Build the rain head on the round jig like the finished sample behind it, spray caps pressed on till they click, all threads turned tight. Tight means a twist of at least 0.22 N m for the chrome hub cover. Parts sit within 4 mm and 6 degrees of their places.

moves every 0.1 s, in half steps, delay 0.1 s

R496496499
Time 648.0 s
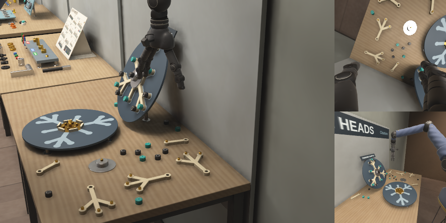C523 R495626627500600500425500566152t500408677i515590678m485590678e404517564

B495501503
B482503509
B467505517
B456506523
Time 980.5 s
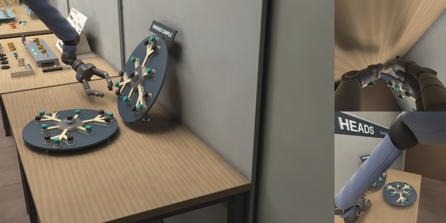C523 R425689771572545447569443544030t500473677i515525678m485526678e339557753

R569496469
R572494473
R572494473e504504519
R570494475e506506523
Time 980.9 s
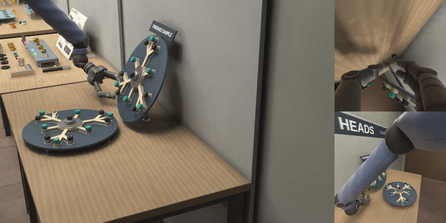C523 R440689765571544445569442543030t500473677i515525678m485526678e339559756

R572494473e505514527
R571494471e505518529
R570492473
R559494477
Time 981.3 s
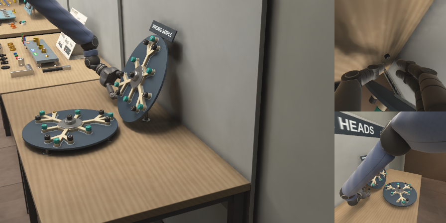C523 R456689759571544445569442544030t500473677i515525678m485526678e340560760

R540494483
R520494490
R507494497
hold
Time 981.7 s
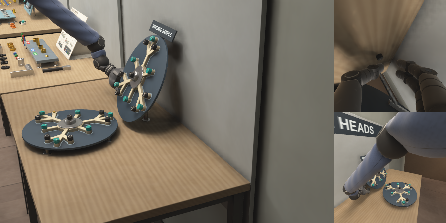C523 R464689756571544446569442544030t500473677i515525678m485526678e340562762

hold
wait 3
R498494502
hold
hold
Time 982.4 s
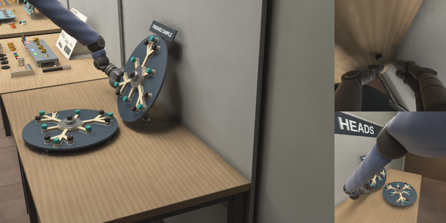C523 R465689756572544446569442544030t500473677i515525678m485526678e340562762

R498496498
R510498490
R526502483
R535506476
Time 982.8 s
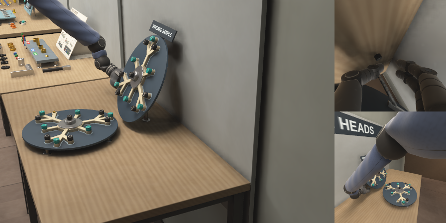C523 R468689754572544446569442544030t500473677i515525678m485526678e340564764

R533508476e498542544
R522510482
R510512490
R501514494
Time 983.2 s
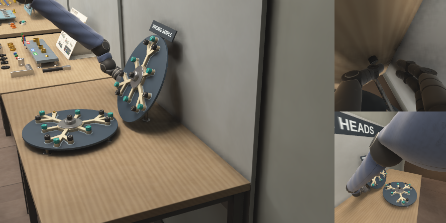C523 R473693750572544446569442544030t500473677i515525678m485526678e340569769

R498510500
R496504499
Rt500497501
Rt500495502
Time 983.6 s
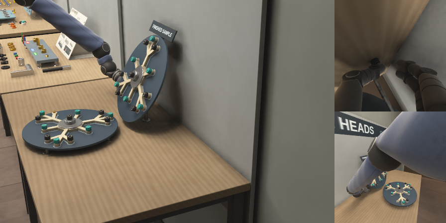C523 R474694750572544446569442544026t500477675i515525678m485526678e340572771

hold
Rt500494502
Rt500493502
R494500501t500492502
R482502507t500491502
R469502510
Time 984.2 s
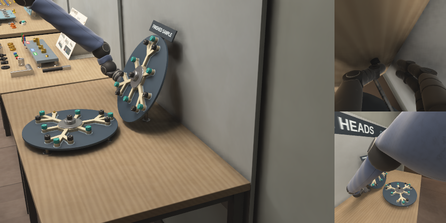C523 R473694750572544446569442544026t500477676i515525678m485526678e340571770

R454502516t500489503
R448502518e500492490
R445504520t500488503e500492492
R443504520t500487503e500494492
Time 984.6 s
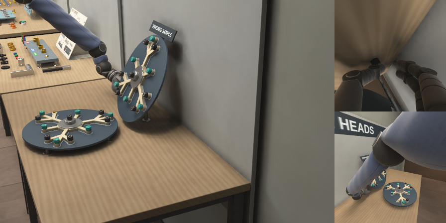C523 R464694754572543446568442544026t500477676i515525678m485526678e340566765

R443504520
R443504522502500500500t500486503
R445504520t500485503
R443504520
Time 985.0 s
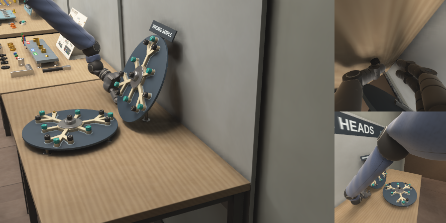C523 R454694757572543446568442545027t500476676i515525678m485526678e339563760

R443506522t500484504
R443506520e500504502
R443506522t500484504e501504506
R443506522t500483504
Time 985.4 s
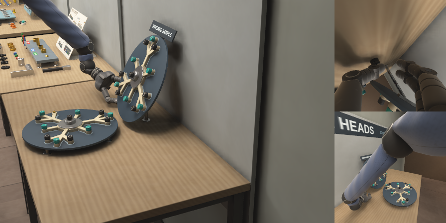C523 R444694761572543446568442545028t500475676i515525678m485526678e339561757

R441508521t500483503
R443506520t500483503
R457496514t500482503
R469482510
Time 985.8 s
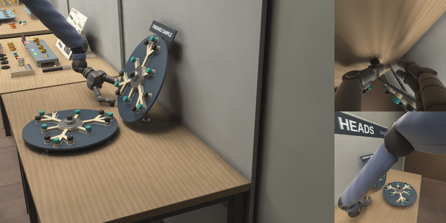C523 R433693766572543446568442545030t500472677i515525678m485526678e338561754

R471474513
R470472519
R474476517t500498500e503496507
R480482510t500510499
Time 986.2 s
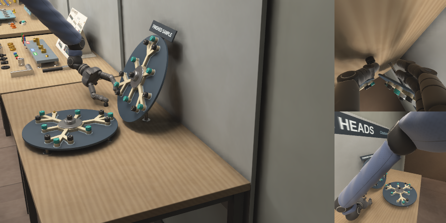C523 R428690769572544447568442544045t500458679i515525678m485526678e338558752

R489490506t500514498
Rt500512498
hold
R496496499t500503499
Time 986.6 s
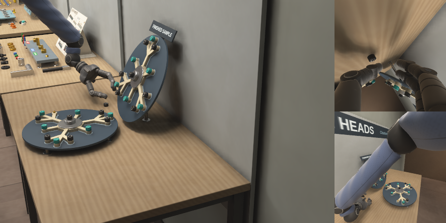C523 R427688770572544446568442544032t500471677i515525678m485526678e338558752

hold
hold
R496476499502500500500
R496456497505500507500
R494458491514496523500
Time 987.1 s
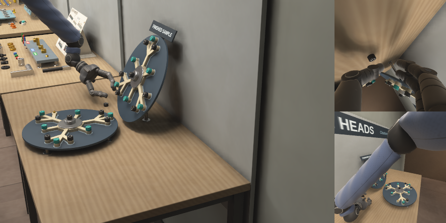C523 R427686769572545447569442544030t500473677i515525678m485526678e337555748

R490474486523492539500
R492486480531488551500
R493492482536486556500
R495494483540486559500
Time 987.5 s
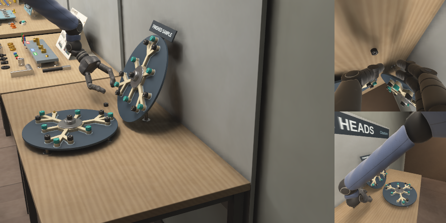C523 R425682767557572460581457539030t500473677i515525678m485526678e329544727

R495496483540486559500
R495498483538488558500
R495504483534488554500
R496514487531490549500
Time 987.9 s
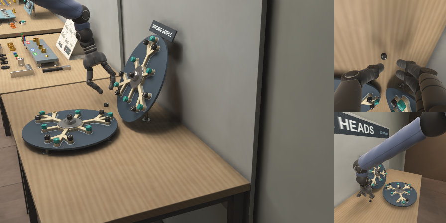C523 R424683764524596487590482539030t500473677i515525678m485526678e327542722

R496520491522492533500
R497522495513496519500
R495516495
R496504497502500502500
